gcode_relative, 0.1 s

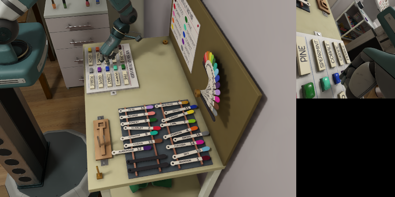R 382 152 848, -12 12 -99, -79 -62 2, 0, tips 21 44 80, 17 50 125, 6 44 75. Base. Camera 444 -782 1633, 9 66 -75, 99 -12 2

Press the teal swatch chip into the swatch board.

G91 G1 X7.5 Y0.9 Z-1.5 A0.0 B0.0 C-0.5 S0.0
